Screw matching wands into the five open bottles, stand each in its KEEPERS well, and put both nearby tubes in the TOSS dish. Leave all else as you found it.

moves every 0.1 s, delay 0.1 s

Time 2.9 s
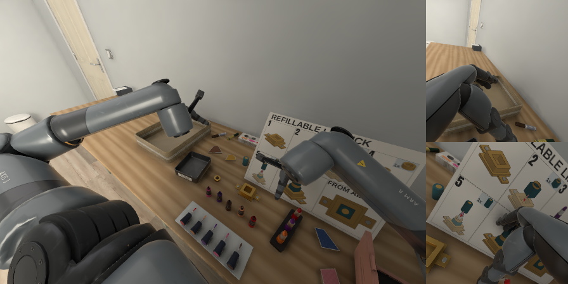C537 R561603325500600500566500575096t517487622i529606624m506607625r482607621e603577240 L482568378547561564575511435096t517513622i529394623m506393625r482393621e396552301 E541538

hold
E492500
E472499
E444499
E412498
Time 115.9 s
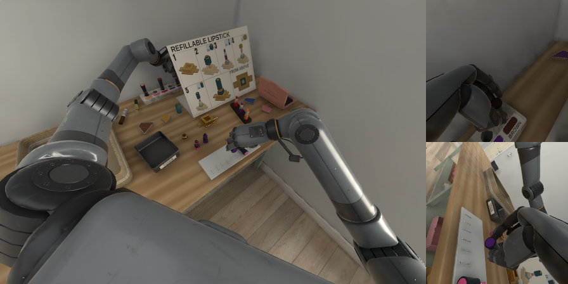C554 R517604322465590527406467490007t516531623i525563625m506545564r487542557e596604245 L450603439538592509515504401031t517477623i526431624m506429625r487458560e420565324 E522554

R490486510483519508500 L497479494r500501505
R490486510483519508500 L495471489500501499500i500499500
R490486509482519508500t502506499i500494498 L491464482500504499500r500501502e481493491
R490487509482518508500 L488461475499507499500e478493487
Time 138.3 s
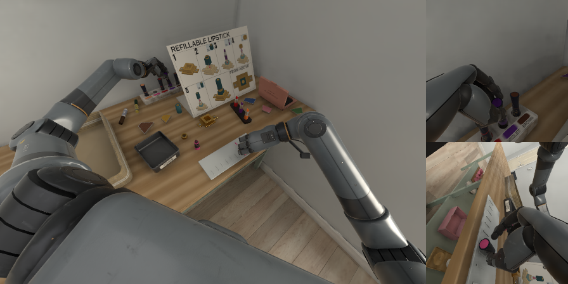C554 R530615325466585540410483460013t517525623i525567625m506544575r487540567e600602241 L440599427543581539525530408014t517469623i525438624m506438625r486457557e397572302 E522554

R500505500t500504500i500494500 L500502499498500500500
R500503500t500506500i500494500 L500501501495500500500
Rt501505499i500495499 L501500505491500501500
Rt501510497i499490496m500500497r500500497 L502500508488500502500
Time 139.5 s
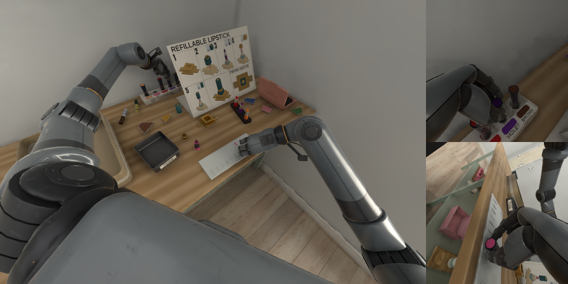C554 R530617325466585540410483460006t515530624i525561625m506544568r487540560e600603240 L441604432540591514524504403014t517469623i525438624m506437625r486457557e408568315 E522554

Rt504512497i499487495m500500497
Rt504513496i499486494
Rt504515496i499484494m500501498r500501499 Lt501490497
R500498500 Lt500495499i500502500m500504499
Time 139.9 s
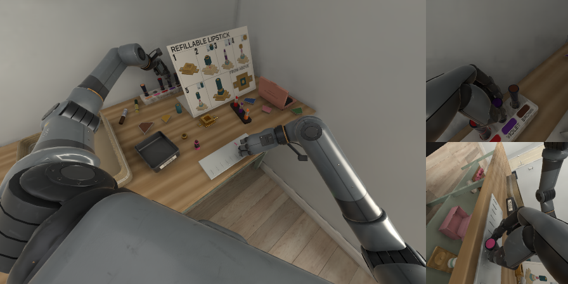C554 R530617325466585540410483460005t515530623i525561625m506544565r487541557e600603240 L441604432540591514524504403014t517469623i525438624m506437625r486457557e408568315 E522554

R500494500t504510498i499489497r500501499 L500501501500501500500t499500500i500499500m500499500
R499488501499501501500t504509498i499490497 Lt500501500
R497483501497503502500t503507499i499492498 L500501500499502500500t500502500i500498500m500498500
R493480502493507503500m500500501r500500501 L500500500500503500500t500502500i500498500m500498500
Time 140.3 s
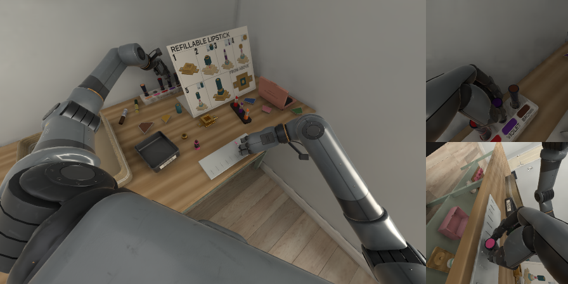C554 R530614325466585539409481462007t517530624i525561625m506545564r486543556e600602242 L441604432540591513523504403017t517470624i525437624m506436625r486457557e409568316 E522554

R490479503490511504500 Lt500503500i500497500m500497500
R487480504487514506500 L500498500t500507500i501493500m500493500r500502504
R485483504484516507500 L500495500t500506500r500503506
R483485505483518508500 L501490497r500502507
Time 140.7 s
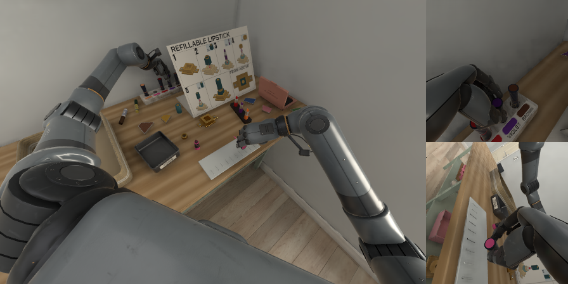C554 R525605326466589530406470483007t517529624i525561625m506545565r486542557e599602245 L441603432540591513521504402027t517475624i525432625m506431625r487458559e409568316 E522554

R483486505483519508500 L502486493i500498500r500501506
R483486504482519508500t503509498i499491497 L503483483499502500500m500500499r500500504
R484486504482519508500t503511497i499489496 L505483471499506499500
R484486504483519508500t503512496i499488495m500500499r500500499e489506504 L507487458500510499500r500500501
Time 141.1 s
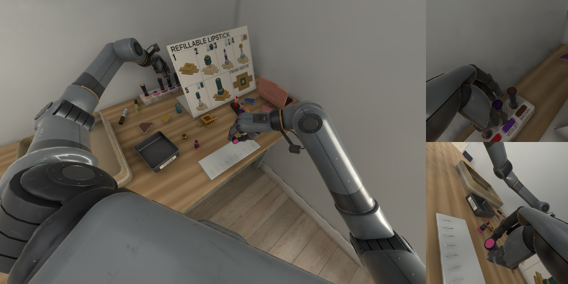C554 R518599328462591515411459519007t517529624i525561625m506545565r486542557e595603248 L442597427540591511519504402033t517478624i526429625m506428625r487460566e403566311 E522554

R483487503483519508500t503514496i499487495e487507503 L510491448500514500500e470498466
R483490503482519508500t503515496i499486495 L511495441499517500500
R483493503482518508500t503516496i499485495 L510497440498517499500
R483495503483518508500 L511499441498517499500
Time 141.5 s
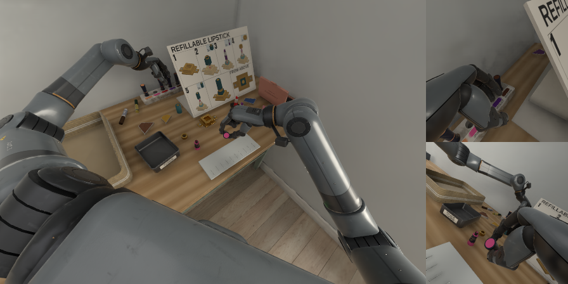C554 R510594329454589502426460554006t517530624i525561625m506545564r486542556e590606250 L446594403542591503498504400033t517478624i526429625m506429624r487460566e390564295 E522554

R483498503483519508500t503515496i499484494 L515499443499517499500e483503466
R483499503482519508500 L521498445499516499500e488507471
R482500503482519508500 L527496448498516500500
R482501503483519507500 L532494451498517500500
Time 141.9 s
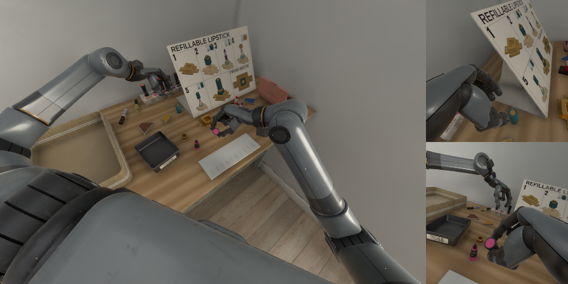C554 R502592330443582494450471581006t516530624i525561625m506545564r486542556e583610250 L454593379542590492475503403033t517478624i526429625m506429624r487460566e384565282 E522554

R482500503483519507500 L536493451499517499500
R482500502482519508500e483505503 L535493454499515499500
R482500502482519508500e493500506 L533493458499514499500
R483501502483518508500e500495508 L523495470499510500500
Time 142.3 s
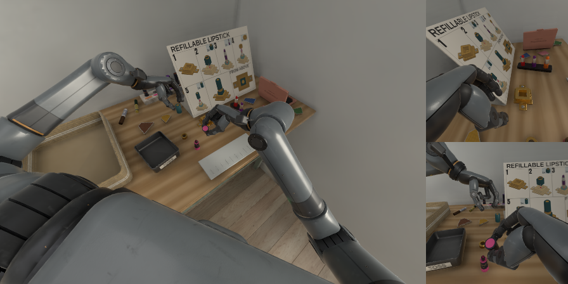C554 R494592331431572491478492597006t516530624i525561625m506545564r486542556e576611251 L468590357539590482453503412033t517478624i526429625m506429624r487460566e383566279 E522554

R485502502483518508500e502494509 L510498487499505500500
R488504501483518507500e499497506
R490506500485516506500e499498505
R494505500489512505500e502497503
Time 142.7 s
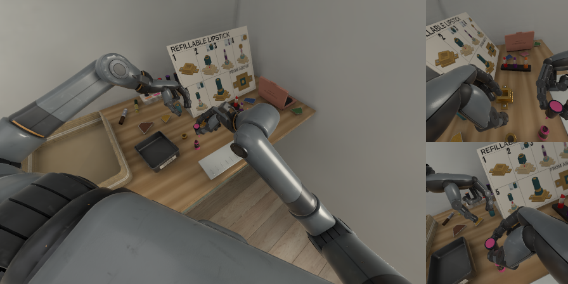C554 R487593332422562493504516599006t516530624i525561625m506545564r486542556e576610254 L472589352538590478447502415033t517478624i526429625m506429624r487460566e383566279 E522554

R498503500
Rt504512496i499487495
Rt503508498i499491497
Rt503507498i499492497
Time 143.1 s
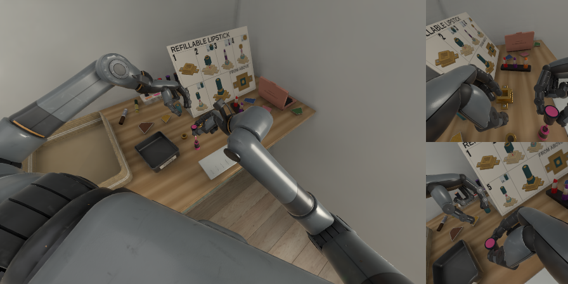C554 R486594332419559495511523597006t517530624i525561625m506545564r486542556e576609255 L472590352538590478447502415033t517478624i526429625m506429624r487460566e383566279 E522554

R500501499501500500500m500500501r500500501
R500502498503500500500
R500503498503500500500
hold
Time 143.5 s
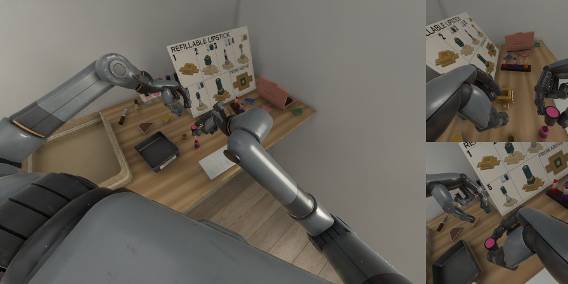C554 R486595332419559497511521597007t517529624i525561625m506545564r486542557e577610253 L472590352538590478447502415033t517478624i526429625m506429624r487460566e383566279 E522554

hold
hold
hold
R501501501
R501502501
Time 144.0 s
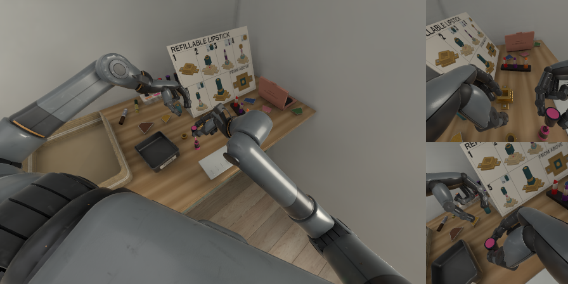C554 R486596332419559497511520597007t517529624i525561625m506545565r486542557e577610253 L472590352538590478447502415033t517478624i526429625m506429624r487460566e383566279 E522554

R500503501
R500503500
R500503500
R500503500
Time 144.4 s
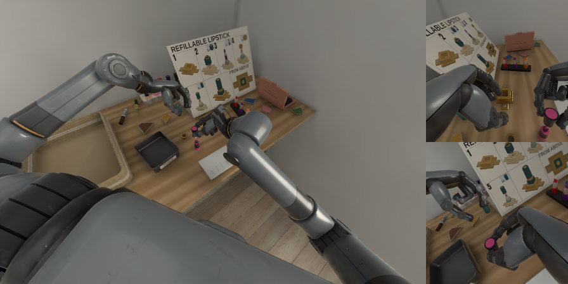C554 R486597332419559497511520597007t517529624i525561625m506545565r486542557e577611252 L472590352538590478447502415033t517478624i526429625m506429624r487460566e383566279 E522554

R500504500
R500505499
R500505499
R500505500
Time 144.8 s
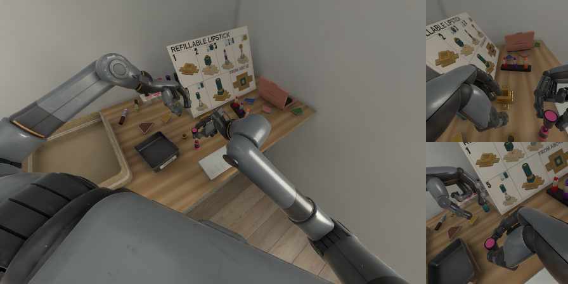C554 R486599332419559497511520597007t517529624i525561625m506545565r486542557e577611251 L472590352538590478447502415033t517478624i526429625m506429624r487460566e383566279 E522554

R500506500
R500506500
R500505500
R500504499
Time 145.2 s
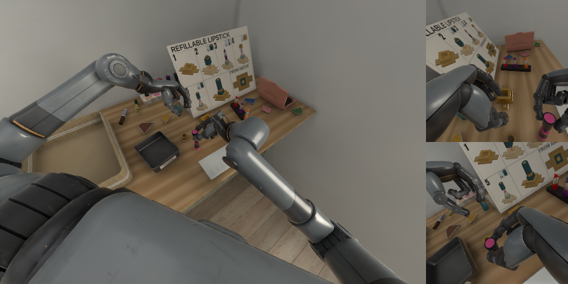C554 R486601332419559497511520597007t517529624i525561625m506545565r486542557e577612250 L472590352538590478447502415033t517478624i526429625m506429624r487460566e383566279 E522554

R500505499
R500505500
R500505500t501508499i499493498
R500505500
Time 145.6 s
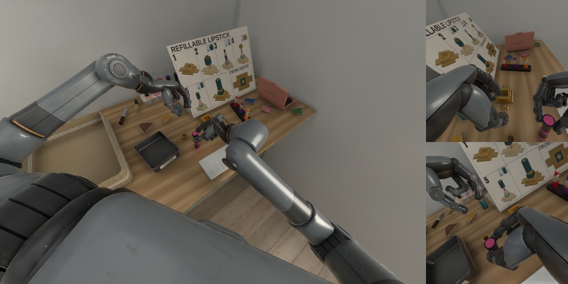C554 R486604332419559497511520597007t517529624i525561625m506545565r486542557e577612249 L472590352538590478447502415033t517478624i526429625m506429624r487460566e383566279 E522554

R500504500
R501503500
R501503500
R500500500i499491497
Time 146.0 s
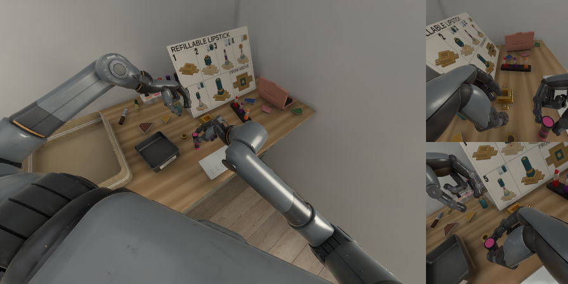C554 R486605332419559497511520597007t517529624i525561625m506545565r486542557e577613248 L472590352538590478447502415033t517478624i526429625m506429624r487460566e383566279 E522554

Rt501510497i499490497
R500500500m500500499
Rr500500499
hold
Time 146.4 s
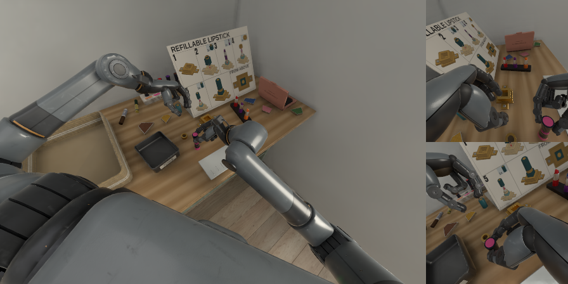C554 R486604332419559497511520597007t517530624i525561625m506545564r486542557e577613248 L472590352538590478447502415033t517478624i526429625m506429624r487460566e383566279 E522554

hold
Rt501508498
R500496500t502507498i499492497
R500491500m500500501r500500501
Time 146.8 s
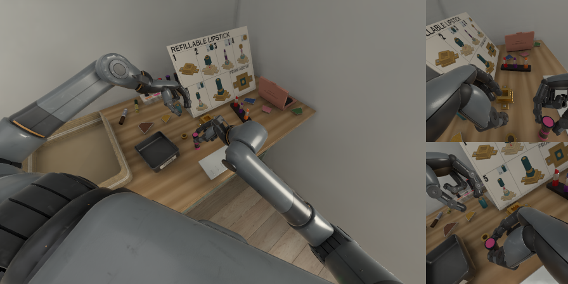C554 R486604332419559497511520597007t516530624i525561625m506545564r486542556e577612249 L472590352538590478447502415033t517478624i526429625m506429624r487460566e383566279 E522554

R500486500
R500483499
R500482499
R500484500
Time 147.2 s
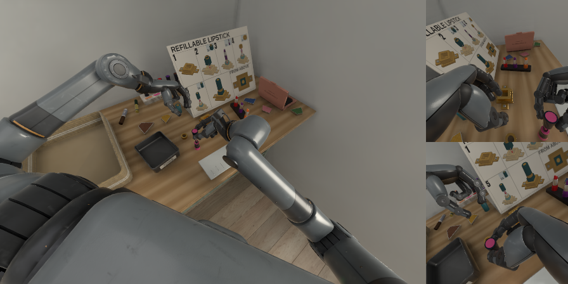C554 R486597331419559497511520597007t516529623i525561625m506545565r486542557e577611252 L472590352538590478447502415033t517478624i526429625m506429624r487460566e383566279 E522554

R500490500
hold
hold
hold
R500501500501500501500
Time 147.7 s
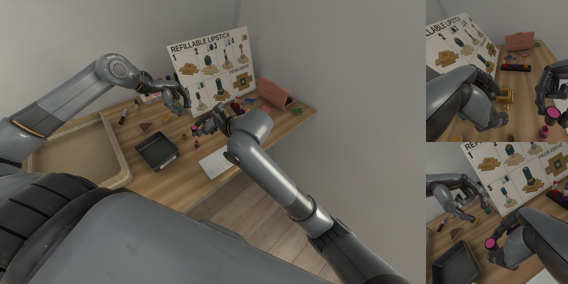C554 R486595331419559497511520597007t516529623i525561625m506545565r486542557e576610253 L472590352538590478447502415033t517478624i526429625m506429624r487460566e383566279 E522554

R500502500502499501500
hold
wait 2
R500501500
R500503500
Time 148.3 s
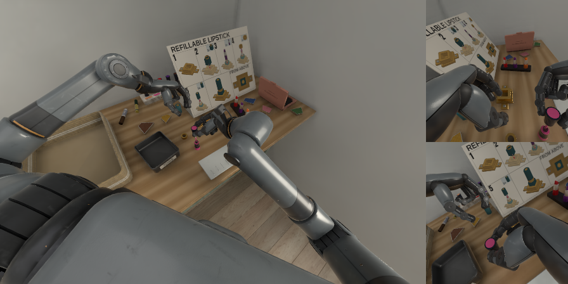C554 R486595332419558497510519598007t516529623i525561625m506545565r486542557e577611252 L472590352538590478447502415033t517478624i526429625m506429624r487460566e383566279 E522554

R501504500
R501504500
R500504500
R500505499
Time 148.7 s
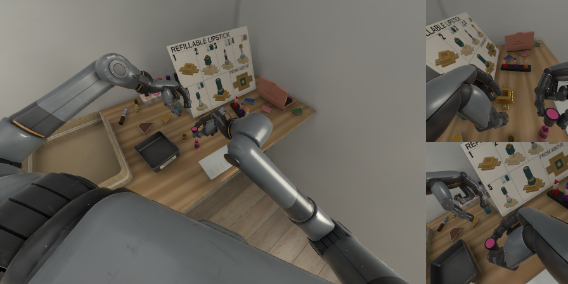C554 R486597332419558497510519598007t516529623i525561625m506545565r486542557e577611251 L472590352538590478447502415033t517478624i526429625m506429624r487460566e383566279 E522554

R500505499
R500505500
R500505500
R500505500
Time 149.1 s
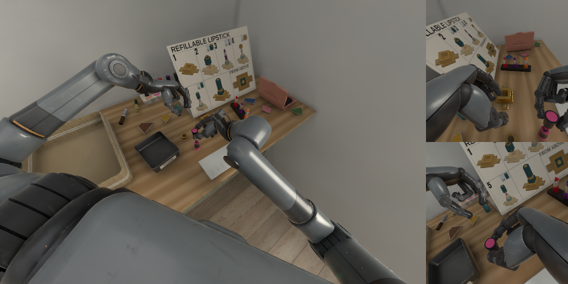C554 R486599332419558497510519598007t516529623i525561625m506545565r486542557e577612250 L472590352538590478447502415033t517478624i526429625m506429624r487460566e383566279 E522554

R500505500
R500506500
R500506500
R500505500
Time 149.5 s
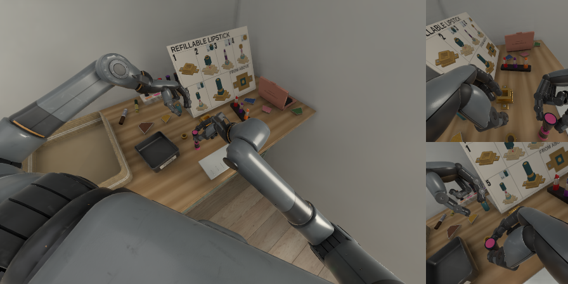C554 R486602332419558497510519598007t516529623i525561625m506545565r486542557e577613249 L472590352538590478447502415033t517478624i526429625m506429624r487460566e383566279 E522554

R500505500
R500505500
R500505500
R500504500
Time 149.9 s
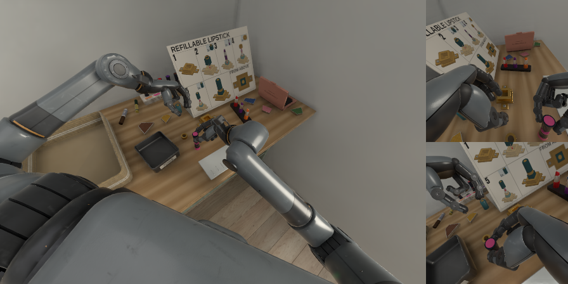C554 R486604332419558497510519598007t516529623i525561625m506545565r486542557e577613248 L472590352538590478447502415033t517478624i526429625m506429624r487460566e383566279 E522554

hold
R500502499
R500502499
hold
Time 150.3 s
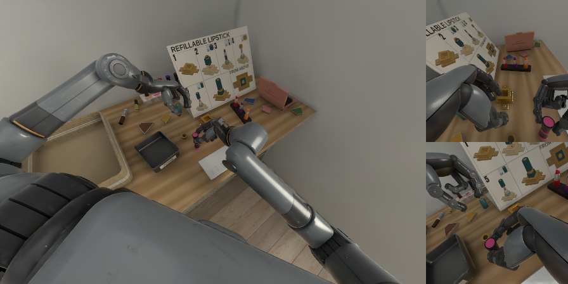C554 R486605331419558497510519598007t516529623i525561625m506545565r486542557e577613247 L472590352538590478447502415033t517478624i526429625m506429624r487460566e383566279 E522554

hold
R501502500t502504499i500496499
R501503500t501500500i500499500
R500502500t500499500i500501500
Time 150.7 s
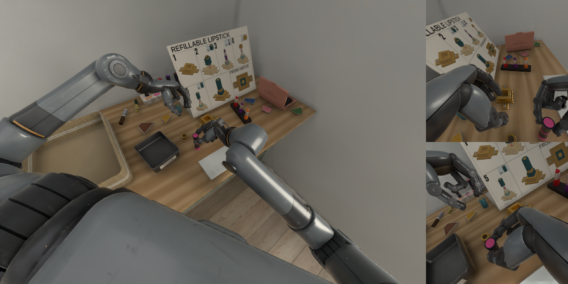C554 R486606331419558497510519598008t517529624i525562625m506545565r486542557e577613247 L472590352538590478447502415033t517478624i526429625m506429624r487460566e383566279 E522554

R500501500t499498500i500502500
R500501500i500502500
Rt500497500i500503500
R500503500t500496500i500506500m500499504r500499503
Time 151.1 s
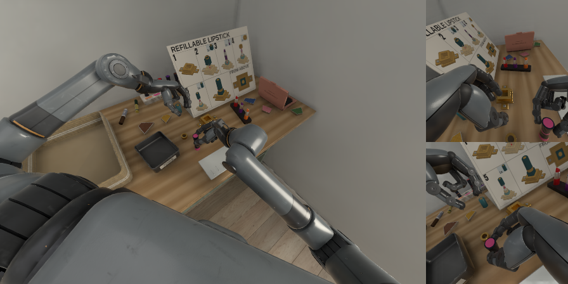C554 R486606332419558497510519598011t516526624i525564625m506545565r486542557e577614246 L472590352538590478447502415033t517478624i526429625m506429624r487460566e383566279 E522554

R500505500m500499507r500498506
R500508500500501499500m500499507r500498507
R499511500500501498500m500500506r500499505
R499513499500500498500t501500500r500500504
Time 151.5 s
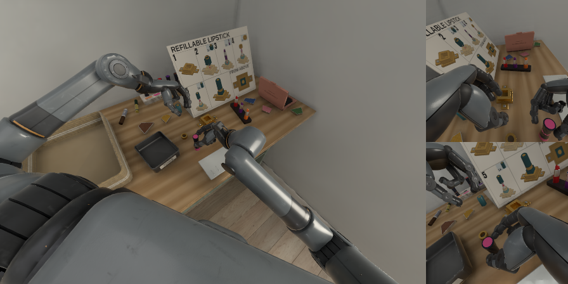C554 R486610332420560498511519598016t516523624i526569625m506543572r487540564e577614245 L472590352538590478447502415033t517478624i526429625m506429624r487460566e383566279 E522554

R499514499500500498500t501504500i500497500m500500503
R499513500499501498500t501506500i500495500
R499510500499501498500t500505500i499495500
R500508500t500504500i500494500
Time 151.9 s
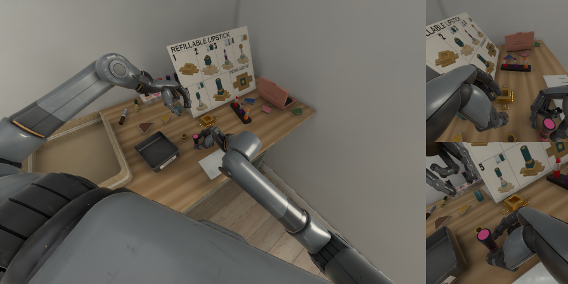C554 R485616332422562498512519597010t517528624i525565625m506543575r487540567e576615244 L472590352538590478447502415033t517478624i526429625m506429624r487460566e383566279 E522554

R500505500t500504500i500494500
Rt500504500i500494500
Rt500502499i500497499 L501499500
R500499499t500508498i499492497m500500498r500500498 L505498501500498500500
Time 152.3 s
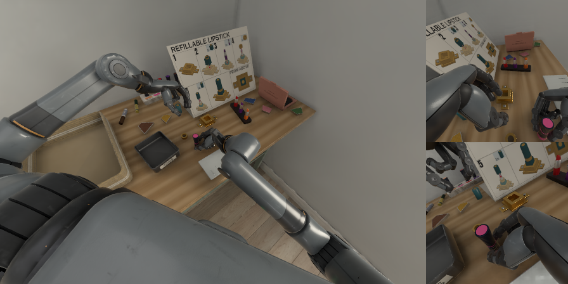C554 R485617332422562498512519597007t517529624i525562626m506543575r487541567e576615244 L472589352538590478447502415033t517478624i526429625m506429624r487460566e383566279 E522554

R500496500t501513496i499487495m500500497r500500497 L510497502500495500500
R500489500t502514496i499486495e503496506 L519495502500492500500
R501481500t503515496i499486495m500500497r500500497 L527492503500488500500
R506476503500501500500m500500497r500500497 L536489505500485500500
